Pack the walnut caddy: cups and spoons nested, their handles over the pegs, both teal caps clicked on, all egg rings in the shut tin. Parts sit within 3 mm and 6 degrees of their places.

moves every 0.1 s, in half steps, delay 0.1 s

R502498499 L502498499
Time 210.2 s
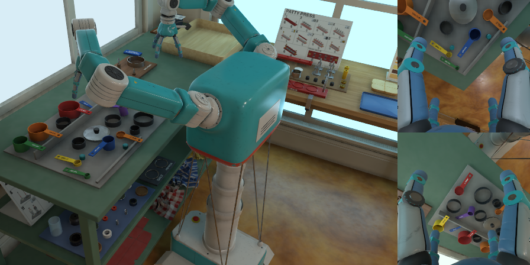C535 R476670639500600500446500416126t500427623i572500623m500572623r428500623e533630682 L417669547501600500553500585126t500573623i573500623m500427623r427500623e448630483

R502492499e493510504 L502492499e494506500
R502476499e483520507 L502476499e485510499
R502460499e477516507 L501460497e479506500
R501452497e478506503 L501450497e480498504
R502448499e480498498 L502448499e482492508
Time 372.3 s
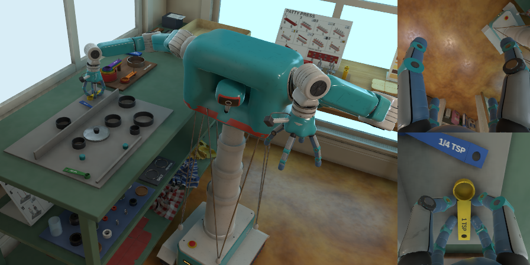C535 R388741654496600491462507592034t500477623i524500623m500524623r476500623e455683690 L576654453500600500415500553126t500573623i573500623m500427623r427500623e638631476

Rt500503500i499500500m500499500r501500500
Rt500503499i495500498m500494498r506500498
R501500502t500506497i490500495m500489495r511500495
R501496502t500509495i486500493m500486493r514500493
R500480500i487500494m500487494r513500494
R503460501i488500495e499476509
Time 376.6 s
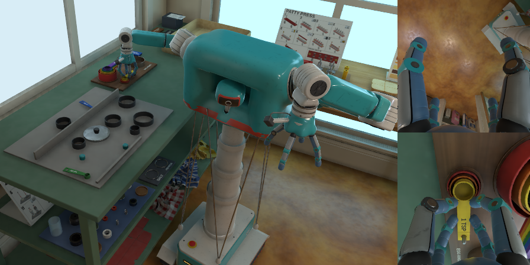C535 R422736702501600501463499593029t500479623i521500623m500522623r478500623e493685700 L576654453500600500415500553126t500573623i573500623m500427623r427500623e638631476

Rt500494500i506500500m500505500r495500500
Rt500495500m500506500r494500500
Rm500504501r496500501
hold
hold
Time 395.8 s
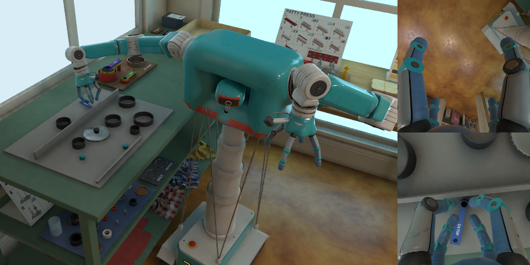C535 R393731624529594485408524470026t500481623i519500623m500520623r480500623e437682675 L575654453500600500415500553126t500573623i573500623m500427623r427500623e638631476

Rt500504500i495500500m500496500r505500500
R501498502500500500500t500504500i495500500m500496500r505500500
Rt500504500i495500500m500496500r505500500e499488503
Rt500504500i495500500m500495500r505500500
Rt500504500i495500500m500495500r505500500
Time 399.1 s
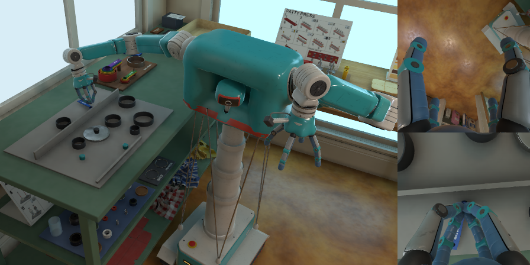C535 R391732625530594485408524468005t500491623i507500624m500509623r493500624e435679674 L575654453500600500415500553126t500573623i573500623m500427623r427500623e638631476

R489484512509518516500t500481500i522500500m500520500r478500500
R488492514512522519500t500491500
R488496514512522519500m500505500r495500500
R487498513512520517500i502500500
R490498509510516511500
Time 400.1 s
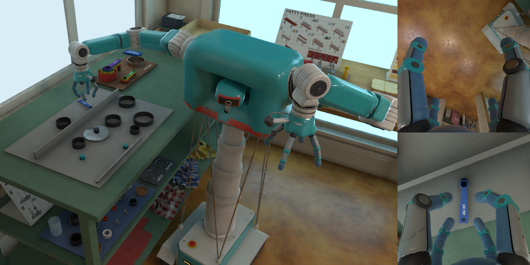C535 R386729630506600495400506495048t500469623i531500624m500531623r469500623e438675679 L575654453500600500415500553126t500573623i573500623m500427623r427500623e638631476

R500500500
R502516499
R503532501500502500500
R503538501
R500538500500502500500
R500534500
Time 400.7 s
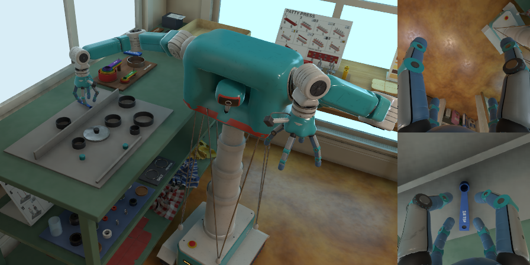C535 R386736630507600495400506496048t500469623i531500624m500531623r469500623e439678678 L575654453500600500415500553126t500573623i573500623m500427623r427500623e638631476

R500528500
R500516500
hold
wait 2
Rt500506500i494500500m500495500r505500500
hold
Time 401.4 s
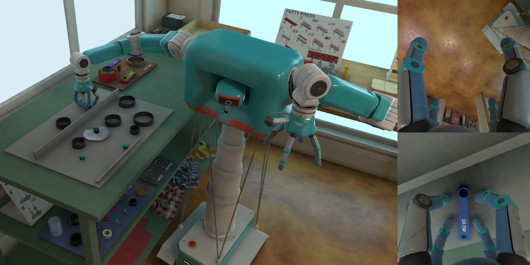C535 R386741630506600495400506497048t500469623i531500624m500530623r470500623e439681677 L576654453500600500415500553126t500573623i573500623m500427623r427500623e638631476

Rt500506500i494500500r505500500
Rt500506500i494500500m500495500r505500500
Rt500506500i494500500m500495500r505500500
Rt500506500i494500500r505500500
Rt500506500i494500500m500495500r505500500
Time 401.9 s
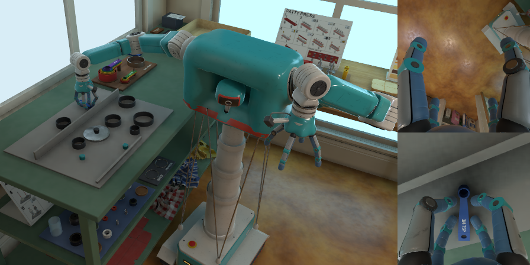C535 R386741630506600495400506497032t500478623i522500624m500524623r476500623e439681677 L576654453500600500415500553126t500573623i573500623m500427623r427500623e638631476

R501498502t500506500i494500500m500495500r505500500
Rt500506500i494500499m500495500r505500500
Rt500506500i493500499m500498500r505500500
Rt500503498i495500497m500496498r504500498
Rt500506496i490500495m500491496r509500496
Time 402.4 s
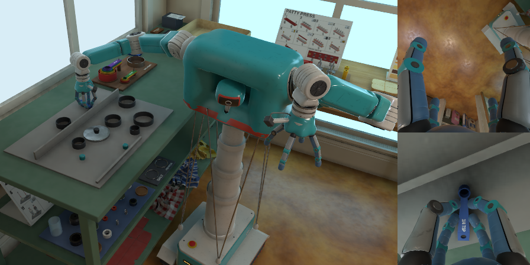C535 R386741630506600495400506497021t500485624i516500624m500520624r481500624e439681677 L576654453500600500415500553126t500573623i573500623m500427623r427500623e638631476

Rt500509494i486500492m500486493r513500493
hold
R500486500
R502468499
R505446509
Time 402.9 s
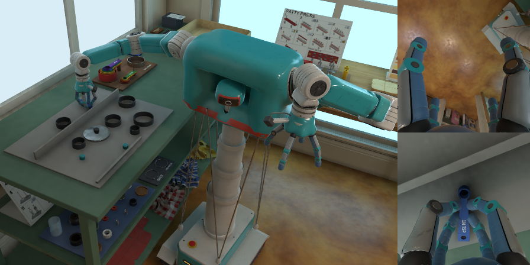C535 R386741630507600495400506497018t500486623i515500623m500517622r483500622e439680678 L575654453500600500415500553126t500573623i573500623m500427623r427500623e638631476

R511426522
R520426536500510500500
R527446552501526502500
R534470567503540501500
R541486581504546501500
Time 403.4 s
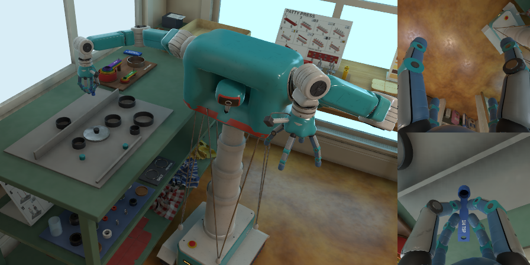C535 R390724638505600494400505506018t500486623i515500623m500517622r483500622e444674685 L575654453500600500415500553126t500573623i573500623m500427623r427500623e638631476

R546494590505548503500
R547498592503546503500e579504544
R547498592504546501500e580500539
R547498592504546501500e577500532
R547498592504546501500
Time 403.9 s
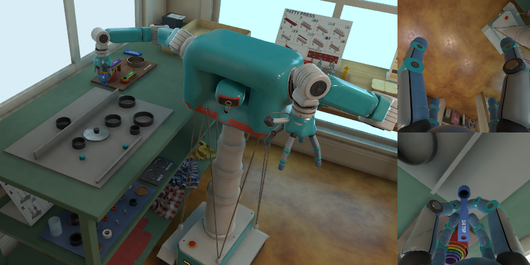C535 R402723662501600496413503548018t500486623i515500623m500517622r483500622e465675697 L576654453500600500415500553126t500573623i573500623m500427623r427500623e638631476

R547498592504544501500e573514517
R547498592504546501500e568528508
R547500592504550499500e563520505
R542500583504548499500
R537502574506544498500
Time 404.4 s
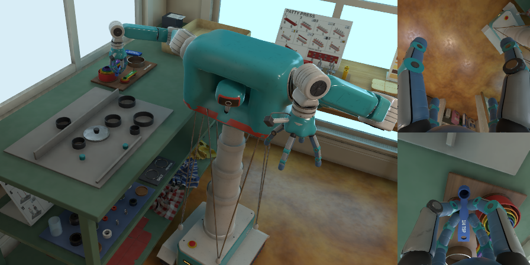C535 R414723687500600500442500582018t500486623i515500623m500517622r483500622e485679702 L576654453500600500415500553126t500573623i573500623m500427623r427500623e638632476

R529506558504532499500
R522512543
R513512527
hold
hold
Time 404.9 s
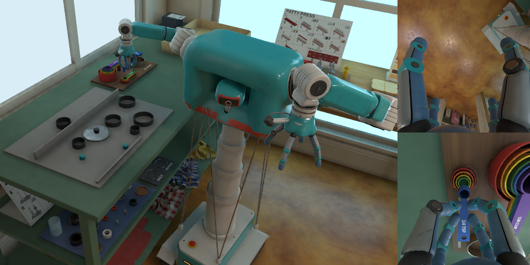C535 R421725702500600502463498593018t500486623i515500623m500517622r483500622e493679702 L576654453500600500415500553126t500573623i573500623m500427623r427500623e638631476

hold
hold
R500510500499500498500
R500524500
R499526498
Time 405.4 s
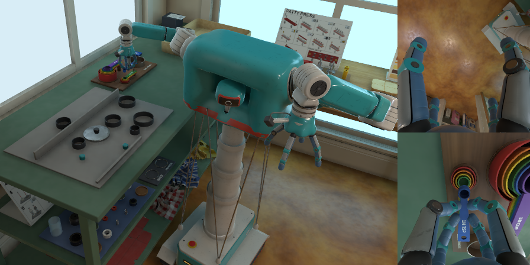C535 R422726702501600502463498593018t500486623i515500623m500517622r483500622e493680702 L576654453500600500415500553126t500573623i573500623m500427623r427500623e638631476

R500522500
R501520502
R502518499
R500510500
R500502500
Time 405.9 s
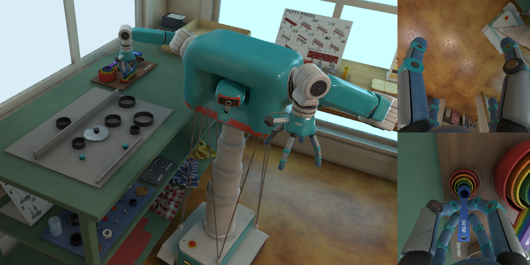C535 R422733702501600502463499593018t500486623i515500623m500517622r483500622e493683701 L576654453500600500415500553126t500573623i573500623m500427623r427500623e638631476

hold
hold
R500502500
R501506502
hold
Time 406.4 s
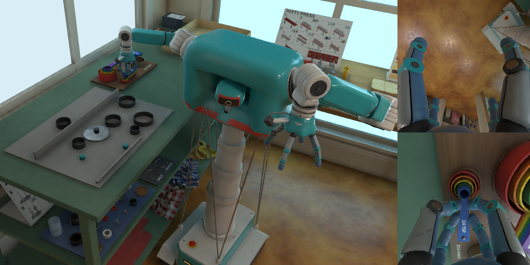C535 R422734702501600502463499593018t500486623i515500623m500517622r483500622e493683701 L576654453500600500415500553126t500573623i573500623m500427623r427500623e638631476

Ri488500495
hold
hold
R500498500t500504498i494500497m500494498r506500498
Rt500499500i500500499m500499500r500500501
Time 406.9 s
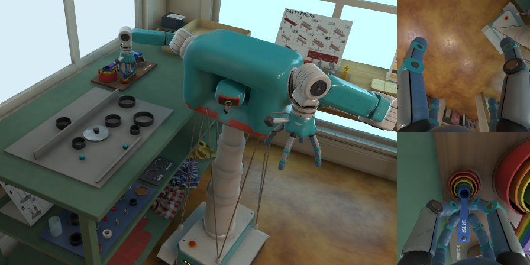C535 R422735702501600502463499593018t500486623i515500623m500517622r483500622e493683701 L576654453500600500415500553126t500573623i573500623m500427623r427500623e638631476

Rt500499500i501500500m500501500r498500500
Rt500498500i502500500m500503500r498500500
Rt500497500i503500500m500503500r497500499
Rt500493500i507500500m500506500r494500500
Rt500493500i507500500m500506500r494500500
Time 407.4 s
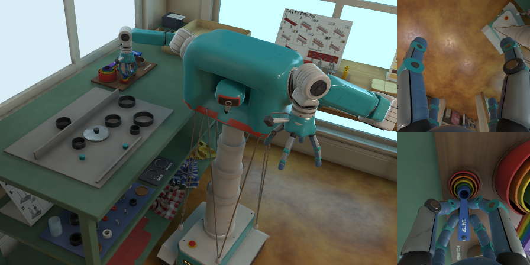C535 R422735702501600502463499593025t500483623i518500623m500521623r480500623e493683701 L576654453500600500415500553126t500573623i573500623m500427623r427500623e638631476

Ri505500500m500504500r496500500
Ri502500500m500499500r499500500
Rm500498500r501500500
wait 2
R500476500
R500452500
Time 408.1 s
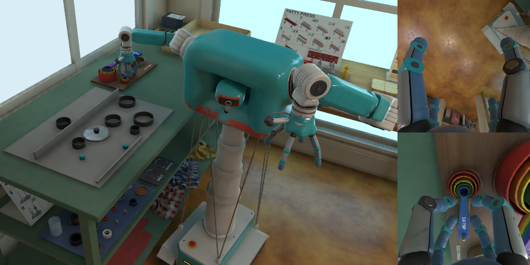C535 R422735702501600502463499593034t500477623i523500623m500523623r476500623e493683701 L576654453500600500415500553126t500573623i573500623m500427623r427500623e638631476

R500432500
R500422500499500498500
R500430500
R502452499
R500474500
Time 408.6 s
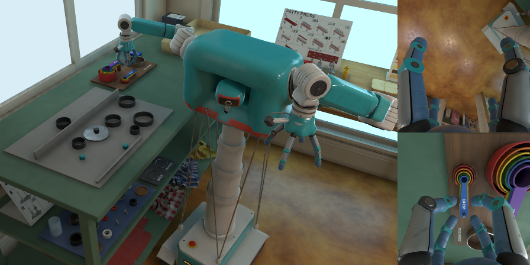C535 R421718702502600502463499593033t500476623i523500623m500523623r476500623e492675703 L576654453500600500415500553126t500573623i573500623m500427623r427500623e638631476

hold
hold
R501498502
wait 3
R501498502
hold
hold
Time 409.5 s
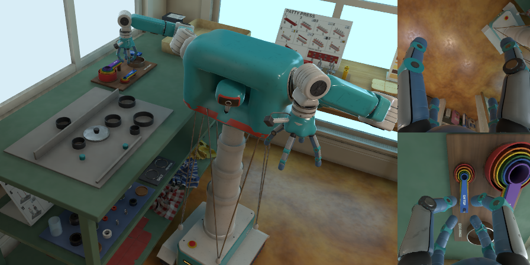C535 R422715702502600502463499593033t500476623i523500623m500523623r476500623e492674704 L576654453500600500415500553126t500573623i573500623m500427623r427500623e638631476

hold
Rt500498501i504500501m500503501r496500502
Rt500486504i515500503m500514504r483500504
Rt500471504i549500499m500532504r460500502
Rt500458500i558500492m500542500r440500490
Rt500466497i551500487m500537496r448500486
Rt500478496i530500487r463500483
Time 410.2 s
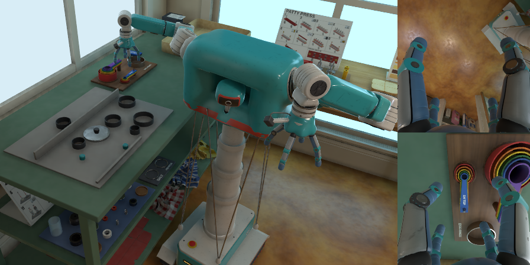C535 R422715702502600502463499593100t500443627i570500624m500556627r432500624e492674704 L576654453500600500415500553126t500573623i573500623m500427623r427500623e638631476

Rt500490497i515500491m500511497
Ri510500493r491500493
Ri507500494r495500496
hold
R500500487500494500500t500509500m500491500
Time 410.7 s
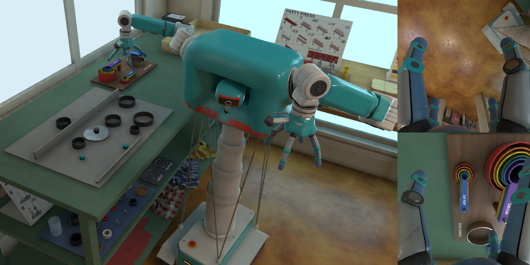C535 R422715702502600502463499593126t500427623i595500610m500573623r404500609e492674704 L576654453500600500415500553126t500573623i573500623m500427623r427500623e638631476

R498502467500484500500t500513500m500488500
R496504441500472500500t500512500m500489500
R492506416500462500500t500509499m500489499
R493508401500456500500t500506500m500489500
R496508396500452500500t500505500m500489500
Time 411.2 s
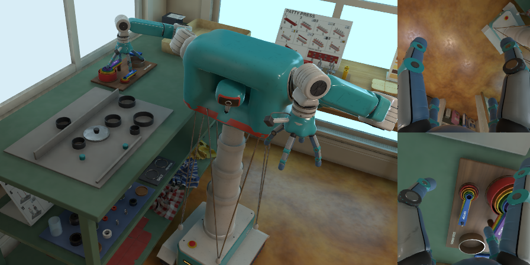C535 R420716687501600503442499581102t500442623i593500612m500558623r403500608e489675703 L576654453500600500415500553126t500573623i573500623m500427623r427500623e638631476

R498508398497452499500t500505500m500488500
R498506398497454499500t500506500m500488500
R502506396498454501500t500507500m500488500
R505508398498454501500t500508500m500488500
R507508399499454498500t500508500m500488500
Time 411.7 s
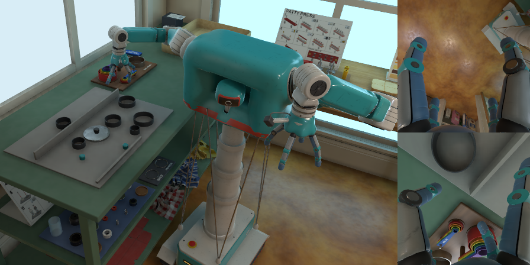C535 R420719658500600502412499548077t500451623i593500612m500541623r403500608e478677701 L576654453500600500415500553126t500573623i573500623m500427623r427500623e638631476

R507508399499454498500t500508500m500488500
R509508398497456499500t500510500m500488500
R513508397497454499500t500512500m500495500
R514506399498454501500t500512500m500494500
R516506400498454501500t500512500m500496500
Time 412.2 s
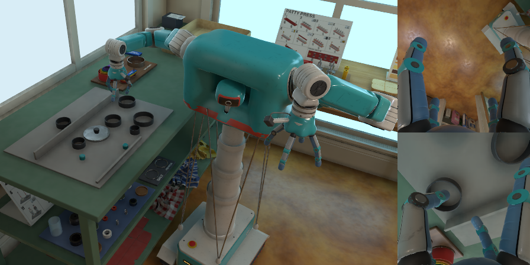C535 R423722630500600502400500505048t500466623i593500612m500527623r404500608e458678693 L576654453500600500415500553126t500573623i573500623m500427623r427500623e638631476

R518508400499454498500t500502500m500495499
R520508399499452498500t500505498i502500498m500489496r502500502
R522508400497454499500t500501500i504500497m500499500r501500500
R524506404497456499500t500506499i503500497m500496499
R524506406497454499500t500500501i504500496m500504502r499500499e436506411
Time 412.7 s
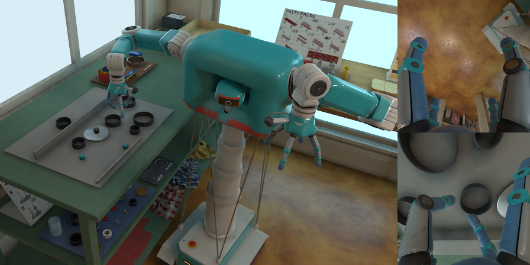C535 R429725602500600502408501462031t500474623i593500612m500519622r405500610e434673675 L575654453500600500415500553126t500573623i573500623m500427623r427500623e638631476

R524506406497454499500t500501500i503500497m500501500e448534405
R526508405497454499500t500501501m500503501e461554397
R530508404499452498500t500502500r497500497e469556392
R532508404499450498500e473534389
R532506404497450499500e478520394
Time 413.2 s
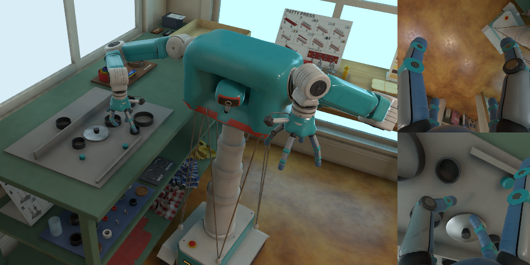C535 R436727575500600502434502425031t500477623i593500612m500522623r406500610e421682648 L575654453500600500415500553126t500573623i573500623m500427623r427500623e638631476

R531506414497456499500m500501500r497500497e484510404
R524504438497466499500e490498430
R515500462499478498500
R507498483
R503498497498498501500
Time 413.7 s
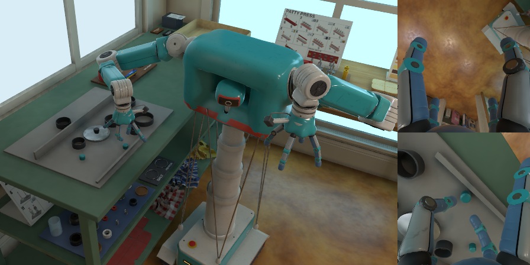C535 R442729558501600502461502408032t500477623i593500612m500523623r406500611e417684625 L575654453500600500415500553126t500573623i573500623m500427623r427500623e638631476

hold
R501498502
R501504502
R501520502
R501536502499500503500
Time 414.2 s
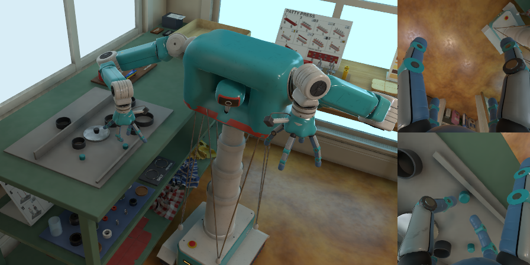C535 R442730557500600501461501408032t500477623i593500612m500523623r406500610e417685625 L575654453500600500415500553126t500573623i573500623m500427623r427500623e638631476

R501540502
R501536502
R501532502
R503524501
R502512499
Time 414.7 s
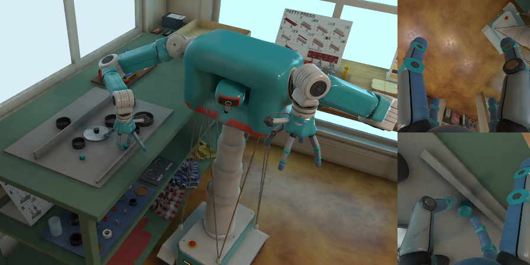C535 R442741558499600501461500408032t500477623i593500612m500523623r406500610e419689626 L575654453500600500415500553126t500573623i573500623m500427623r427500623e638631476

hold
hold
hold
Re510520505
Re519538507
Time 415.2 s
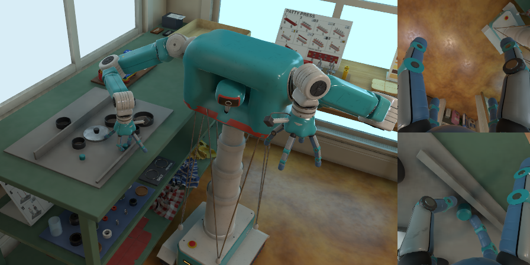C535 R442742557499600500461500408032t500477623i593500612m500522623r406500610e420690626 L575654453500600500415500553126t500573623i573500623m500427623r427500623e638631476

R501498502e516532505
Re507514502
hold
Rm500501501
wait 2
Rt500504500m500496500r498500498
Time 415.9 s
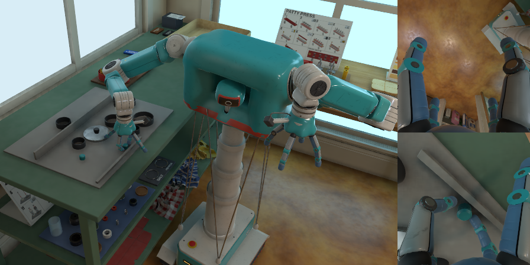C535 R443742558499600500461500408031t500477623i593500612m500522623r406500610e423696627 L576654453500600500415500553126t500573623i573500623m500427623r427500623e638631476

Rm500495500
Rt500504500m500495500
Rt500504500m500495500
Rt500504500m500495500
Rt500504500m500495500
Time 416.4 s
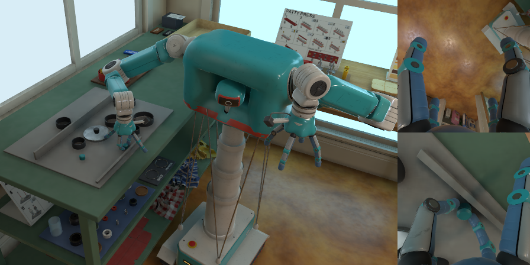C535 R442742558499600500461500408021t500483623i593500612m500517623r407500611e423696627 L575654453500600500415500553126t500573623i573500623m500427623r427500623e638631476

Rt500504500m500495500
Rt500505497m500492496
Rt500513492i501500499m500481488r500500499
Rt500520487i498500501m500471479r503500502
R500494500t500520487i496500503m500472479r505500504
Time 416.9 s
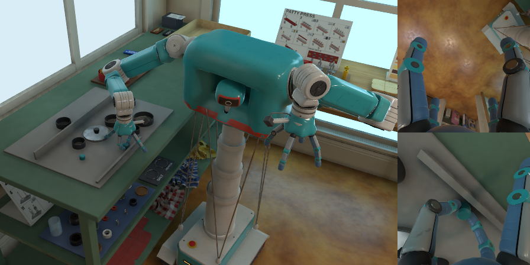C535 R442742558499600500461500408015t500485622i592500612m500514622r408500612e423696627 L575654453500600500415500553126t500573623i573500623m500427623r427500623e638631476

R500474500t500520487i496500503m500472480r504500503
R499452503i497500502r503500502e482466497
R499426511e476450497
R498410520e479456507
R493410538e483456526
